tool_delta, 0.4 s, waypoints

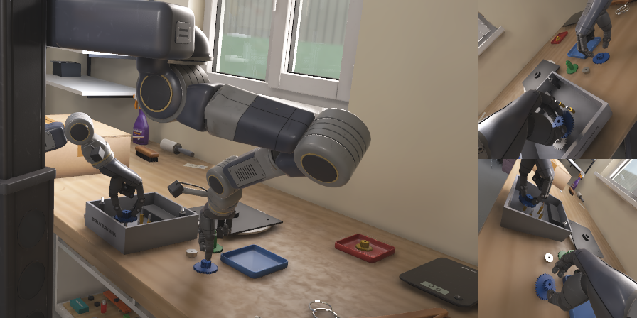R -27 477 1097, 0 100 0, -16 0 99, 32, tips 15 23 125, 24 70 125, 6 71 126, -10 40 66, -21 39 59. L -243 450 1229, 0 100 0, -92 0 -39, 15, tips 16 -34 125, 23 -67 125, 6 -60 125, -10 -43 56, -22 -42 51. Base. Camera 523, 2 23 97, 100 -9 0

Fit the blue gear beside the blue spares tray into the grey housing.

R500499506500500500501t500500500i500500500m500500500r500500500l500500499 L501500504500500500485t499494498i500500500m500506498r500500500l500500500 B500500500
